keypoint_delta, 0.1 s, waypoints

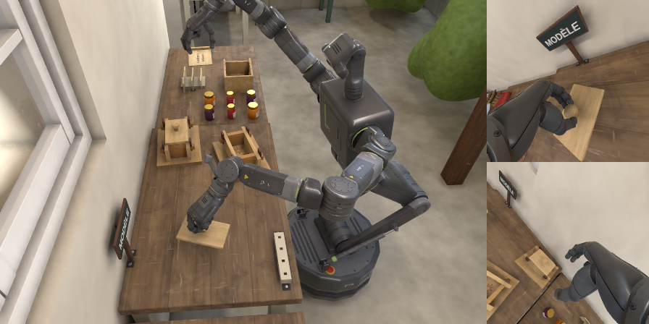R -160 612 1247, 0 100 -1, -92 0 -39, 69, tips 15 5 125, 24 89 126, 6 89 125, -10 40 66, -21 39 59. L -137 929 695, -1 100 -1, 82 1 58, 23, tips 15 -25 124, 23 -64 125, 6 -63 125, -10 -41 57, -21 -41 52. Base. Camera 1035, -1 69 72, 100 1 0

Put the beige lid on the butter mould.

R500501501495499498504499502t500501500i500500500m500500500r500500499l500500500 L534476626493499486508500518t501478493i499510496m500511495r499499499l500499499 B500501500
